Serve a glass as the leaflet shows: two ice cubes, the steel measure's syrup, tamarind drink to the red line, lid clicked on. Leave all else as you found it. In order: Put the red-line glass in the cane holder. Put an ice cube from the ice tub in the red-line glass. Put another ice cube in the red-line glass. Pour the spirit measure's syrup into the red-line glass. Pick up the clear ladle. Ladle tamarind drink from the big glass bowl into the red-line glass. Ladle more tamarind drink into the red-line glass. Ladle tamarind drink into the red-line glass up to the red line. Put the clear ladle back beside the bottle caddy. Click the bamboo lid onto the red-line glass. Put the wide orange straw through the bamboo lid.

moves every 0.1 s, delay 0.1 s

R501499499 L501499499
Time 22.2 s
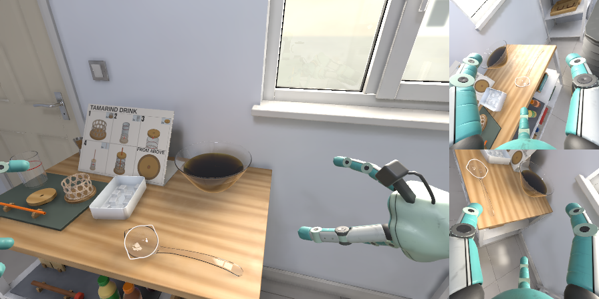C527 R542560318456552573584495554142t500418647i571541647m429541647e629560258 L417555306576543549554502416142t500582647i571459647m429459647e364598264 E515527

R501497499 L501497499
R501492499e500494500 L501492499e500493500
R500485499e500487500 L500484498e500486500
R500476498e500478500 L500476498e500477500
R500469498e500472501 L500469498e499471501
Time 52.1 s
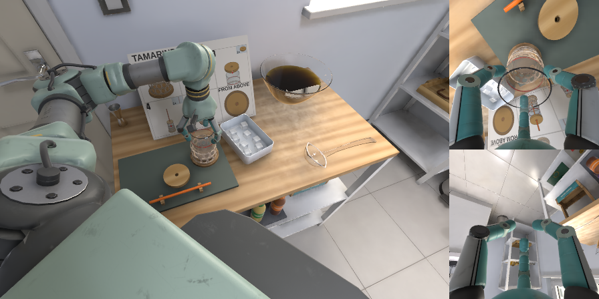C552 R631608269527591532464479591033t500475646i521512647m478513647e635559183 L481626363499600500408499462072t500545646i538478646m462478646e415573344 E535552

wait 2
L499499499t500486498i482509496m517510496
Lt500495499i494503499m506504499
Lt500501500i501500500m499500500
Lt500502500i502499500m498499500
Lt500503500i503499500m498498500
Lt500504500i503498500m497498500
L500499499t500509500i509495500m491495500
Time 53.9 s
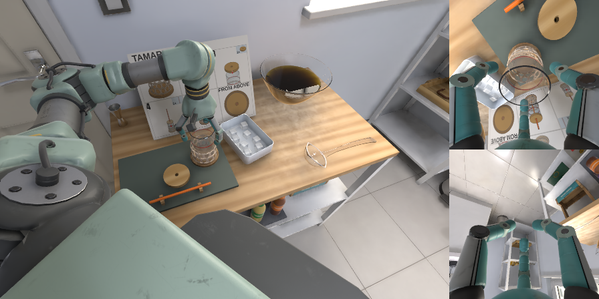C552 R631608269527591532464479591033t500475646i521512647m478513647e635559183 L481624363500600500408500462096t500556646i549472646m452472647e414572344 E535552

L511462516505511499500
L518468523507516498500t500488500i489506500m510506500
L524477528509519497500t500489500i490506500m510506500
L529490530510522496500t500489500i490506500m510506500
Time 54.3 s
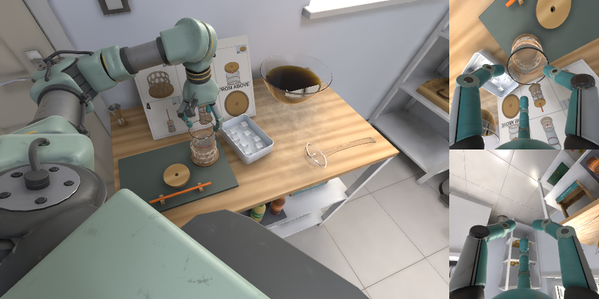C553 R633611271527591533463479590033t500475646i521512647m478513647e637562184 L486617368501600504405502470071t500543646i538478646m462478647e419571347 E535552

L532502529511522495500t500488500i490506500m510506500
L535513525511522494500t500497499i496502499m504502499
L537522520512522493500t500487496i483510494m517510494e525541497
L538529515512522492500t500497500i496502500m504502500e524548492
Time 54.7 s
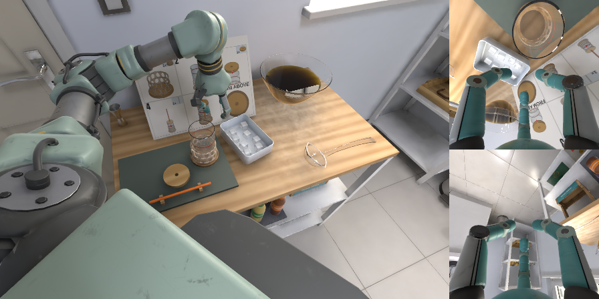C552 R631608269527591532464479591033t500475646i521512647m478513647e634559183 L494612377508599514401509495046t500530646i527484646m472484646e425572349 E535552

L538534511512522491500t500489497i487507495m513508495
L537537509511521491500t500503502i504498503m496498503
L536538507511521491500
L532538507510518493500
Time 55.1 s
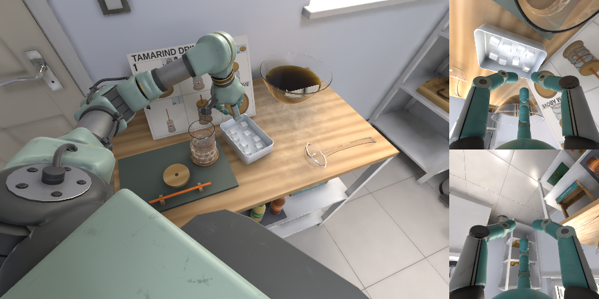C552 R631608269527591532464479591033t500475646i521512647m478513647e634559183 L507622382521595522403517520025t500522644i517490643m483490643e432587346 E535552

L527537506509515494500t500502501i503498501
L519530505
L512522503504505497500
hold
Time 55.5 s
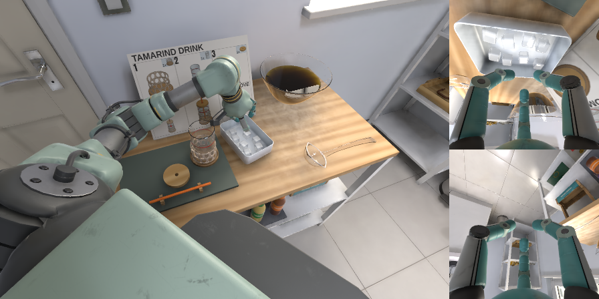C552 R631608269527591532464479591033t500475646i521512647m478513647e634559183 L516634385531591525410520539037t500527646i523487647m477487647e436598341 E535552

L502505500501501499500
hold
hold
hold
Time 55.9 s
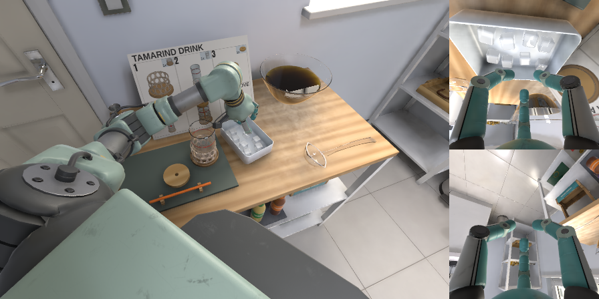C552 R631608269527591532464478591033t500475646i521512647m478513647e634559183 L518636386532591526411520540038t500527647i524486647m477487647e438600341 E535552

hold
L499504500
L500508500
L501519502
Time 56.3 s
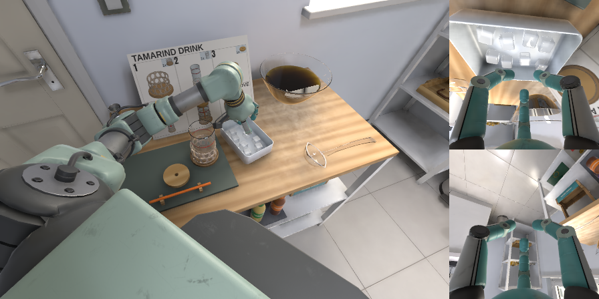C552 R631608269527591532464479591033t500475646i521512647m478513647e634559183 L518637386531591526410519540038t500527647i524486647m477487647e438600341 E535552

L502529503502500497500
L503534505
L503530504502500496500
L502521503
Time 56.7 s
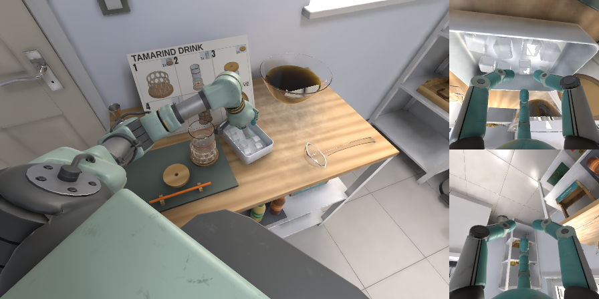C552 R631608269527591532464479591033t500475646i521512647m478513647e634559183 L519646387532591526411520540038t500527647i524486647m477487647e439603338 E535552

L502513501e505510493
L501506500
hold
Lm500499500
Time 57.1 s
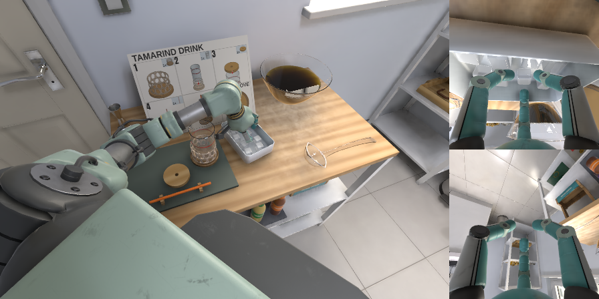C552 R631608269527591532464479591033t500475646i521512647m478513647e634559183 L520650388534590527411521541038t500527647i524486647m477487647e440607336 E535552

Lt500496500i497502500m504502500
Lt500495500i496502500m505502500
Lt500495500i496502500m505503500
Lt500495500i496502500m505503500
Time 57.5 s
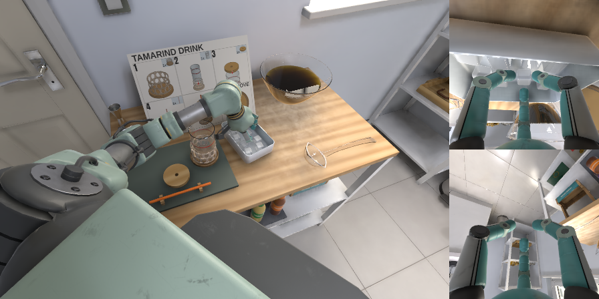C552 R631608269527591532464479591033t500475646i521512647m478513647e634559183 L520651388534590527411521540031t500523647i521488647m480488647e440607336 E535552

Li496503500
Lt500498499i497502499m503502499
Lt500495497i493505496m506503496
Lt500494497i492506495m507504496
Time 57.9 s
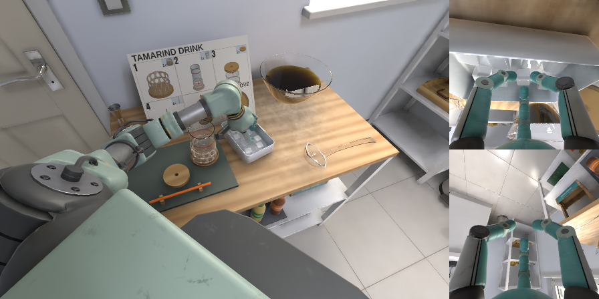C552 R631608269527591532464479591033t500475646i521512647m478513647e634559183 L520651388534590527411521540025t500521647i519488647m484491646e440607336 E535552

Lt500493497i492506496
Lt500493498i494507497m502501500
Li494508497m501501501
Lt500495498i497507498m498499501
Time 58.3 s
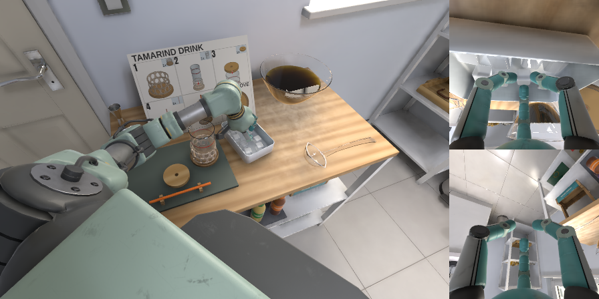C552 R631608269527591532464479591033t500475646i521512647m478513647e634559183 L520650388534590527411521540020t500520646i517488646m488493644e440607336 E535552

Li497508498
Lt500494497i496509497m499500500
hold
Lm501501500
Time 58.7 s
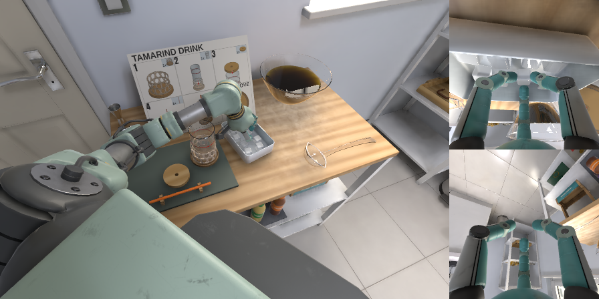C552 R631608269527591532464479591033t500475646i521512647m478513647e634559183 L520650388534590527411521540022t500520646i518489646m486492645e440607336 E535552

hold
L498495499
L497490498i495509496
L495477496m501500500
L494464493500499501500i494508497m504502498
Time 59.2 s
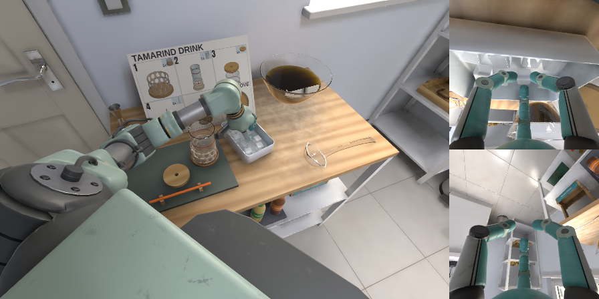C552 R631608269527591532464479591033t500475646i521512647m478513647e634559183 L519649387534590527411521540021t500520646i518489646m487493645e440607336 E535552

L492451489500496503500
L488445484500493505500
L478443479500490506500t500493498i493509496m501500500
L468445475500489506500
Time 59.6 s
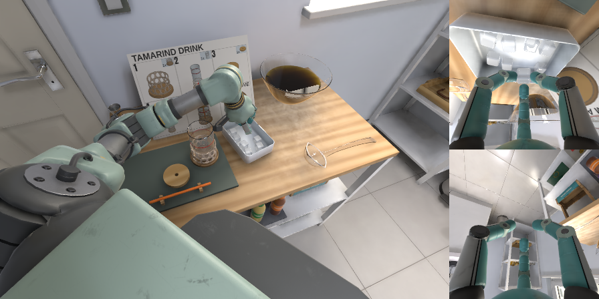C552 R631608269527591532464479591033t500475646i521512647m478513647e634559183 L517635384530591528409519536020t500520646i519489647m489494644e437601340 E535552

L457448473501489506500
L450452471501490506500i493508496m502502499e463460508
L445457470501490506500
L444462469500490506500i493509496m501501499
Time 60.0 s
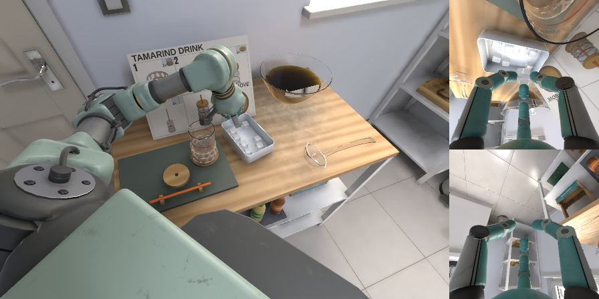C552 R631608269527591532464479591033t500475646i521512647m478513647e634559183 L504619376521592533404512526020t500520647i519489647m489494644e428589344 E535552

L444473470500490505500
L447485471500491505500
L457502476500493504500
L470513483499495503500
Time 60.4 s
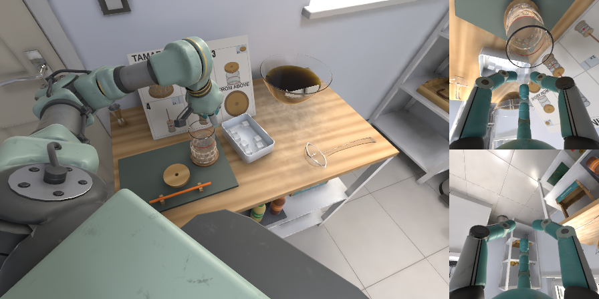C552 R631608269527591532464479591033t500475646i521512647m478513647e634559183 L487611367512593536401507515020t500520647i519489647m489494644e414576343 E535552

L484518490
L492515496
L497509498
L499504499
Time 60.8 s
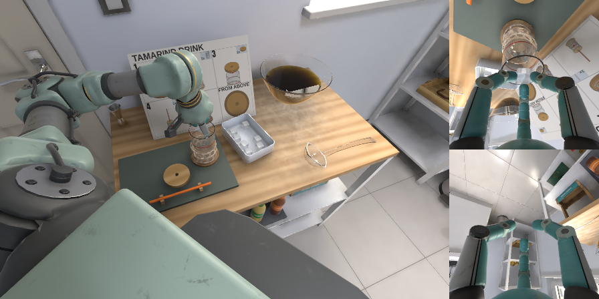C553 R633611271527591533463479590033t500475646i521512647m478513647e637562185 L483620364509593535401505511020t500520647i519489647m489494644e409578339 E535552

Lt500493497m501499500
hold
hold
Lt500495498i495506497m500501500
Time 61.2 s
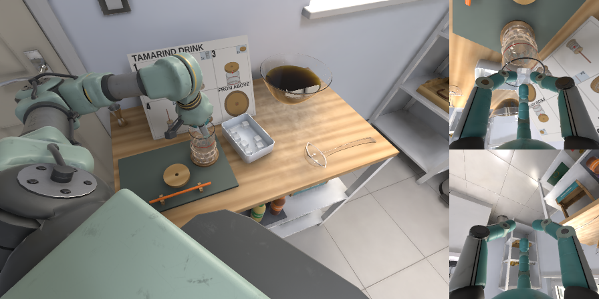C552 R631608269527591532464479591033t500475646i521512647m478513647e635559183 L482617364509593535401505512020t500520646i519489647m490493644e407575339 E535552

Lt500498499i498502499m500501500
Lt500501500i501500500m499500500
Lt500502500i502499500m498499500
Lt500503500i503499500m497498500
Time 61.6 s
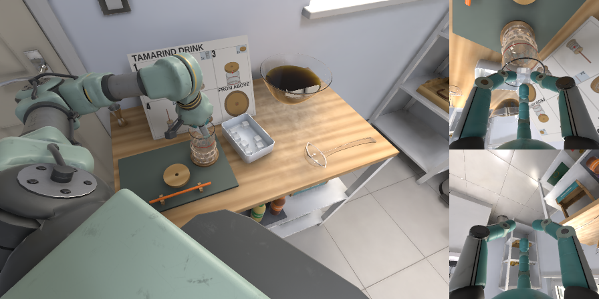C552 R631608269527591532464479591033t500475646i521512647m478513647e635559183 L482617364509593535401505512022t500521647i520488647m489493644e408575339 E535552

Lt500504500i504498500m496497500
Lt500504500i503499500m491495502
Lt500503500m491495502
Lm492496502
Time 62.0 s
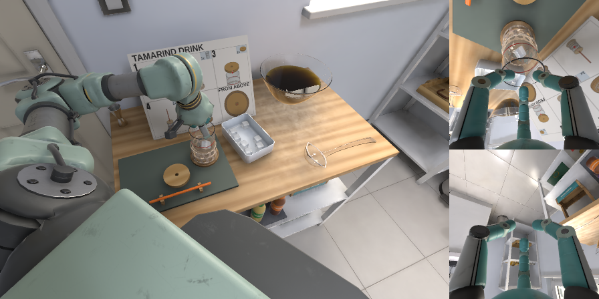C553 R633611271527591533463479590033t500475646i521512647m478513647e637562184 L483621364509593535401505511032t500526647i523487647m483490645e409579339 E535552

hold
hold
L499496499
L500491500
